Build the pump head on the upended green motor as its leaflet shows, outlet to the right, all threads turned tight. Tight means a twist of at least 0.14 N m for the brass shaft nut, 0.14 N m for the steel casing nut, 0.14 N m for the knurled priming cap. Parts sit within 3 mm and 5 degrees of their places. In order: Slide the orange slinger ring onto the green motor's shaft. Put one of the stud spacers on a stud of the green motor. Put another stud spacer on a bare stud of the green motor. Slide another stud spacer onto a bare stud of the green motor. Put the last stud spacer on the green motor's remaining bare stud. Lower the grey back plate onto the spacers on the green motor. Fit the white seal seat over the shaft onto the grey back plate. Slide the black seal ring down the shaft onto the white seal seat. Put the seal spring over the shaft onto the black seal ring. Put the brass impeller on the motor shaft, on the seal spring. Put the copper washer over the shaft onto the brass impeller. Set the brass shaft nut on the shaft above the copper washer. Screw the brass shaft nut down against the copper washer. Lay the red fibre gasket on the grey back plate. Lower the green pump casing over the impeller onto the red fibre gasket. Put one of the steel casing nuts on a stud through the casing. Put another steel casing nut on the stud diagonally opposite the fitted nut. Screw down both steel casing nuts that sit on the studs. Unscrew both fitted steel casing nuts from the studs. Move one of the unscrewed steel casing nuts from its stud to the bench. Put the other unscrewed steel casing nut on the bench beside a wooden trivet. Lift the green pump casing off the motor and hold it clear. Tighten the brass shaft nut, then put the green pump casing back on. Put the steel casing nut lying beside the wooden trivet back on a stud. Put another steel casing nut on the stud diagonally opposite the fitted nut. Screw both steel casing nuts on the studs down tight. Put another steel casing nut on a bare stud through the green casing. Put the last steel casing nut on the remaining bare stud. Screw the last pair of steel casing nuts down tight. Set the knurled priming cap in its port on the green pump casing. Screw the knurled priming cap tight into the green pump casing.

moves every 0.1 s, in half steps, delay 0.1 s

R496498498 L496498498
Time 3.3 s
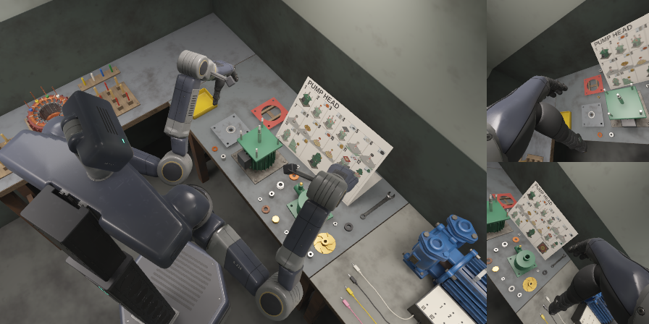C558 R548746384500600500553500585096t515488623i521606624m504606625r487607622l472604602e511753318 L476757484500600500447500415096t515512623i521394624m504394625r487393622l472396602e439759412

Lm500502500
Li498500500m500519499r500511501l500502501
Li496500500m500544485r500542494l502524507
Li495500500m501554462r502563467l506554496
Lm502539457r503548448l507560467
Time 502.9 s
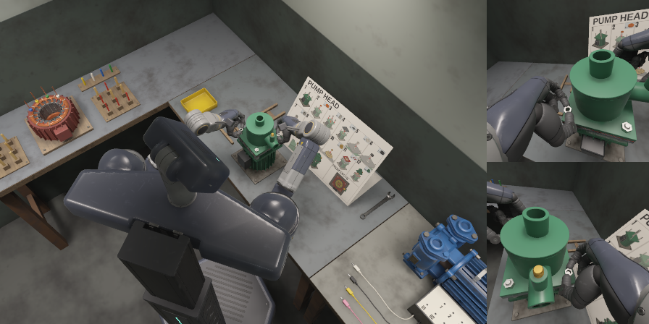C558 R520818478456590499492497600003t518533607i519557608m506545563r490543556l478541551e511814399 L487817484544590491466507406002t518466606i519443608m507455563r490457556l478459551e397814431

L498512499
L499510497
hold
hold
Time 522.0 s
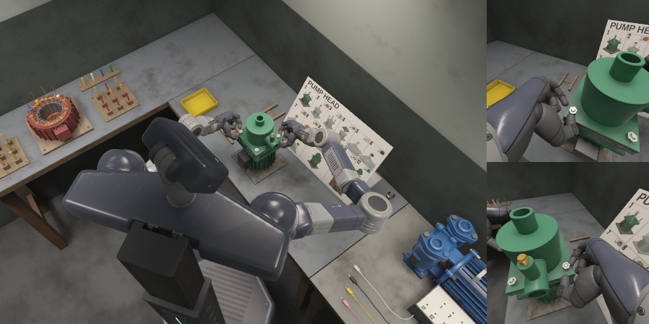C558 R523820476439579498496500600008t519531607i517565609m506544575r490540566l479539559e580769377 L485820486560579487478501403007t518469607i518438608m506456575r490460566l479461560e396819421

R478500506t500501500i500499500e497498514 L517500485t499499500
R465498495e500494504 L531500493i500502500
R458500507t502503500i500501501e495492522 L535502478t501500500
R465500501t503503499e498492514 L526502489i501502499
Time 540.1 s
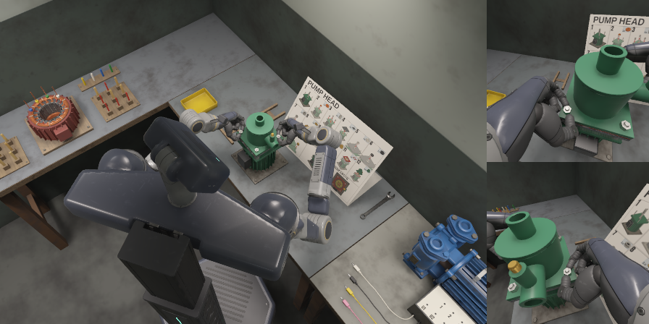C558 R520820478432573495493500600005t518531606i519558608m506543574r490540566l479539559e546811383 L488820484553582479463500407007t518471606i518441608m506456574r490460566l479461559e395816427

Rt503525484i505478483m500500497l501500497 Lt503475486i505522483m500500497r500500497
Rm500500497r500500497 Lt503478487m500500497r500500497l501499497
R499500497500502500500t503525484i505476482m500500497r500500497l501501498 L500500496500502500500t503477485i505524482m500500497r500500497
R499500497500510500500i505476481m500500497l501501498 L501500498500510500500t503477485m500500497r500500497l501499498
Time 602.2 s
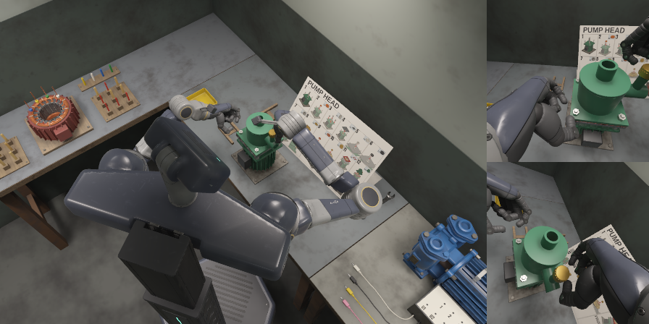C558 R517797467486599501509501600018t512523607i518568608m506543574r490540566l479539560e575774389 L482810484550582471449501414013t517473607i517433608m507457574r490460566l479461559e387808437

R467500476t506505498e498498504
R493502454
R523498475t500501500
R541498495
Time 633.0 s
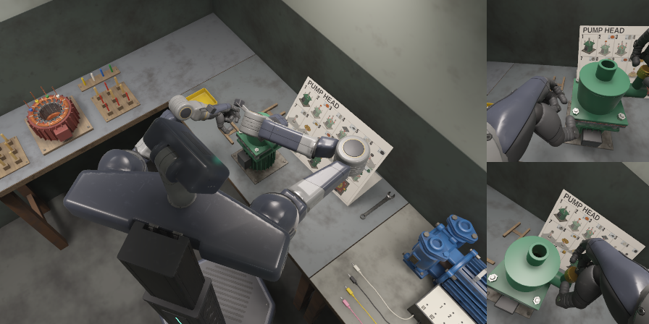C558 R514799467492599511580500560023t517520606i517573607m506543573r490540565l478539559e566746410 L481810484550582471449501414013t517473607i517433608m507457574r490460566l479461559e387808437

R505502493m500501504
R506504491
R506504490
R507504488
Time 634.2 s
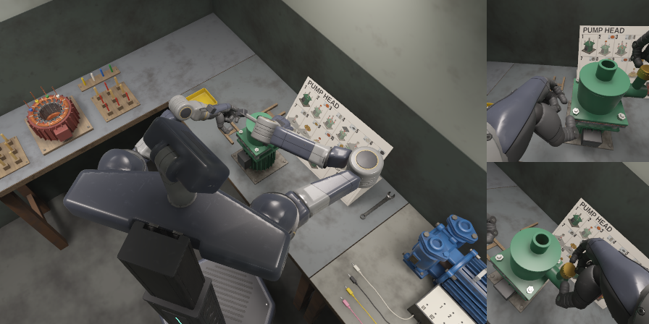C558 R515799465489599508557500582023t517520606i517573607m506544574r490540566l478539560e574746399 L481810484550582471449501414013t517473607i517433608m507457574r490460566l479461559e387808436

hold
Rm501500501
hold
Rt500504500i500496500m501500500
R496500500t501505500i501495500
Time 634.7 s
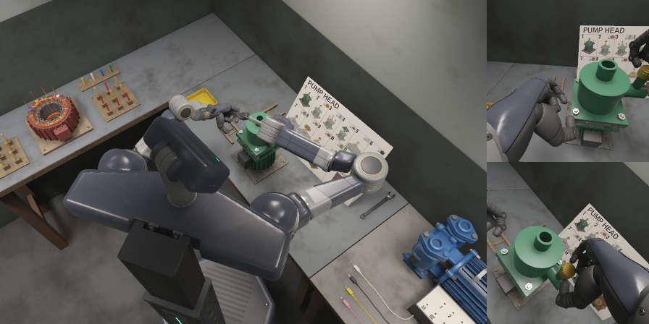C558 R516799465489599507549500587023t517520606i517573607m506544575r490540566l478539560e575746396 L481810484550582471449501414013t517473607i517433608m507457574r490460566l479461559e387808436

R494500500501500503500i501495500
Rt500503500i500495500m499500500e500498500
Ri500495500
Rt500502500i500495500
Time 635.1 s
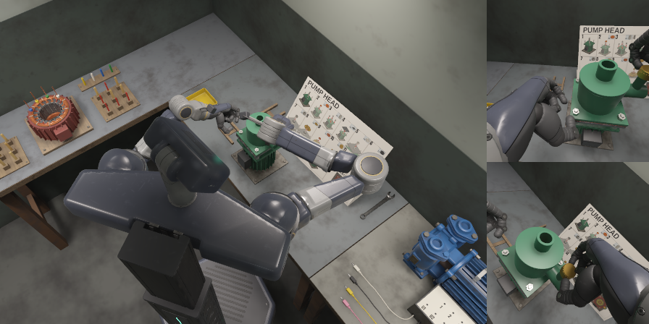C558 R515799465487599507549500587015t517526606i517567607m507544574r490540566l478539560e575746396 L481810484550582471449501414013t517473607i517433608m507457574r490460566l479461559e387808436

Rt500503500i500501500
R496500498500502500500t500499500i500499500
R497500497500504500500t500505498i501492497m500500499r500500498l500500499
R498500499500506500500t502512495i503485493m500500497r500500497l501500497
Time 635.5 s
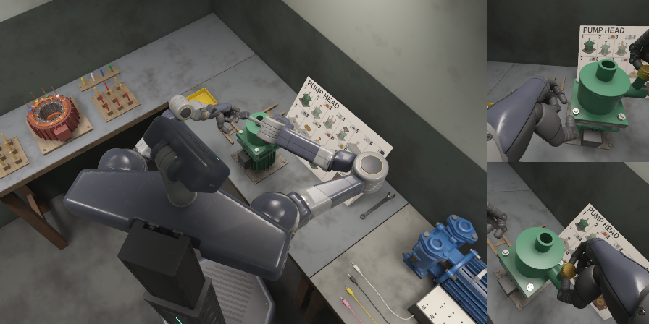C558 R515799465487599507550500587012t517527606i517565608m506544573r490540566l478539559e575746397 L481810484550582471449501414013t517473607i517433608m507457574r490460566l479461559e387808436

R496500498500508500500t502517492i504482490r500500497
R497500497501508498500t502517493m500500497r500500497l501501497
R494500498501506498500t502518492i501482490m500500497r500500497
R494500500500506500500m500500497r500500497l500500498
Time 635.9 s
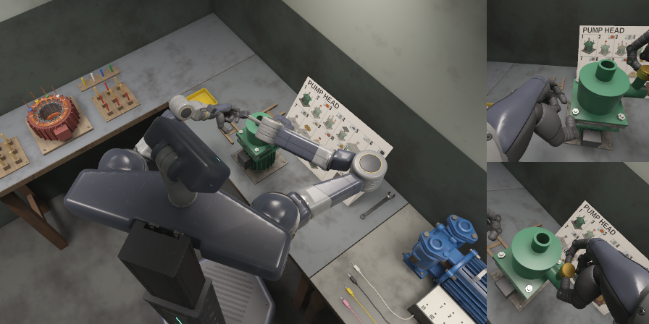C558 R516799465488599508555500584011t518528606i525564608m506544570r490540562l479540556e574746398 L482810484550582471449501414013t517473607i517433608m507457574r490460566l479461559e387808436

R496500498498508499500i499481489m500500497r500500497l500500498
R500502496498508499500
R500502496500508500500m501500497r500501497l500501498
R500502496500508500500
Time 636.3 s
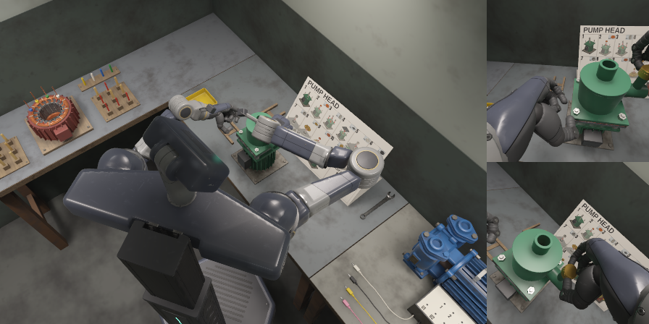C558 R515798466489599508558500581011t514529606i517565609m506544566r490540559l479540554e573746400 L481810484550582471449501414013t517473607i517433608m507457574r490460566l479461559e387808436

R500502496500508500500t506518492m500500497l500501498
R500502496500510500500m500501498r499501499
R502502496498510499500
hold
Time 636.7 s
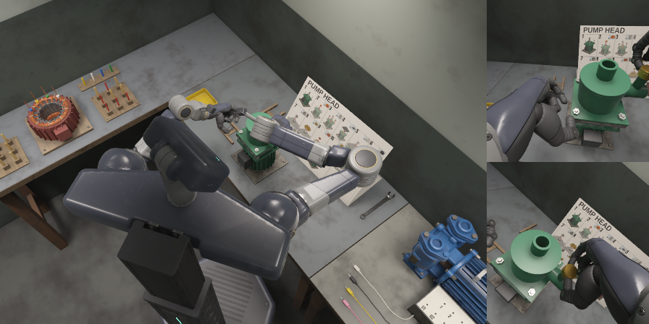C558 R515798466489599509563500578011t513529606i517565609m507545563r490541557l478541551e572746401 L481810484550582471449501414013t517473607i517433608m507457574r490460566l479461559e387808436

Rt508518492r500502499
hold
hold
Rt504509496i501489495 L499488497t499509500i499491500
Rt499500500i500499500r500499500 L495478496t498515506i498483508
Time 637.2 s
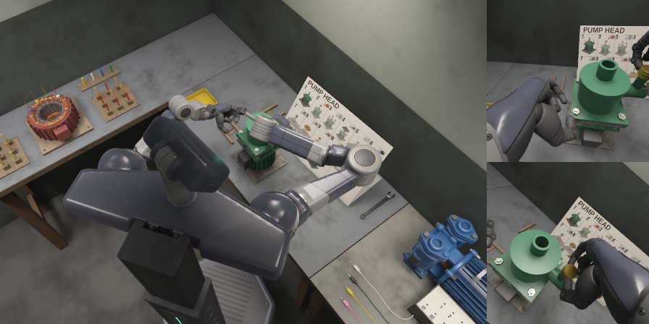C558 R515798466489599509563500578011t513529606i518565609m507545563r490543556l478541551e572746402 L481810484550582471449501414014t517473607i517433608m507456574r490460566l479461559e387808436

Rt500498500i500501500 L485474494t497516510i498484510
Rt500497500i500503500 L475474492t499510509i499491508
Rt500496500i500504500 L469472492t498505504
R499496497t500492501i499509499m500499503r500499502l500499501 L466470493
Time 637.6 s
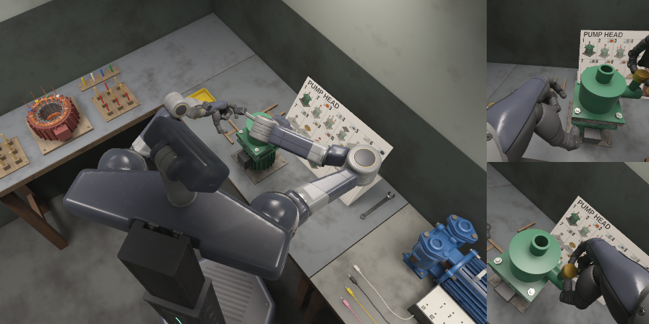C558 R515799465489599509564500577015t513526606i518567609m507545563r490542556l478541551e572746402 L477804483550582472449501414040t515491617i515415618m507456574r490460566l479461559e385807437

R499484497t502494500i499507499m500499506r500499504l501497503e497486501 L467470491t500501500
R500468496t503498500i499503499m500500506l500498505e502478496 L467472491
R504456484t501492504i498507504m500500506r500499506e505480489 L471476492
R508450471t500489510i499509509m500500505l501499503e511476479 L475480492
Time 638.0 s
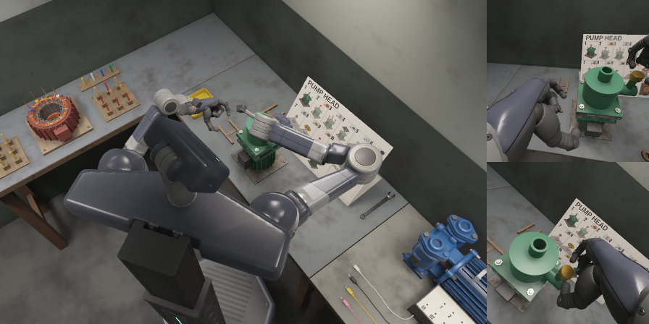C558 R515794465489599509564500577025t515520607i516575608m507544569r490541560l478539555e572744402 L470798482550582472449501414041t515492617i515415618m507456574r490460566l479461559e382806437

R514446454i499508509r500500504l501500502e516474466 L481482492
R518446440i500505505m499500502r500500502l501500502e521474454 L485486494
R515454446t499498502r500500502
R512466460t500499501m500500501l500500501 L499498497
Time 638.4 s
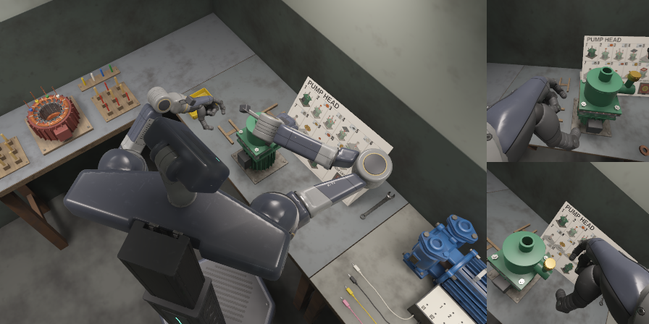C558 R518783455489599509564500577041t515509616i515585618m506544574r490540565l479538558e575738395 L466795481550582472449501414041t515492617i515415618m507456574r490460566l479461559e380805437

R506482479l500501501
hold
R498500499500500500500
hold
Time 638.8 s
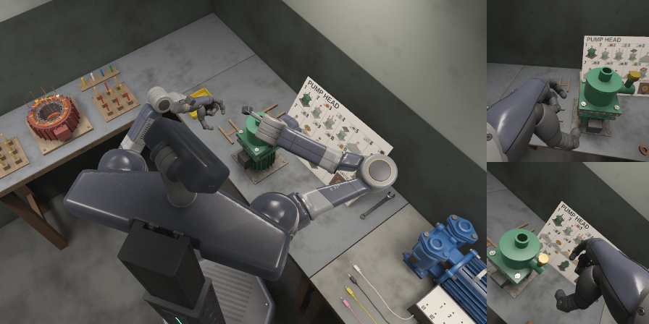C558 R519780451489599509564500577042t515508617i515586618m506544574r490540566l479539559e577737390 L467795481550582471449501414041t515492617i515415618m507456574r490460566l479461559e380805437

hold
hold
hold
hold
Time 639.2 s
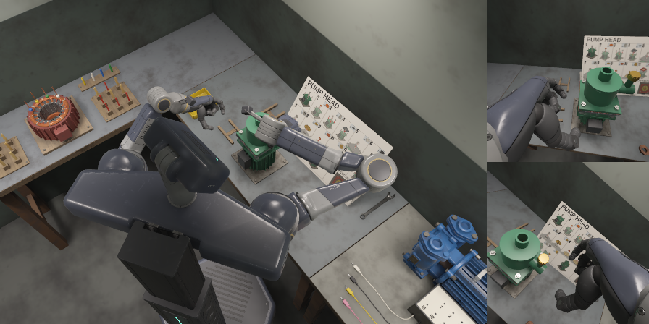C558 R519780451489599509564500577042t515508617i515586618m506544574r490540566l479539559e577737390 L467795481550582471449501414041t515492617i515415618m507456574r490460566l479461559e380805437

hold
hold
hold
hold
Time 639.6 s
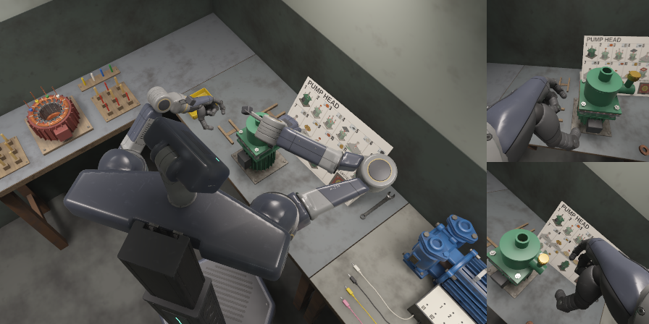C558 R519780451489599509564500577042t515508617i515586618m506544574r490540566l479539559e577737390 L467795481550582471449501414041t515492617i515415618m507456574r490460566l479461559e380805437

done
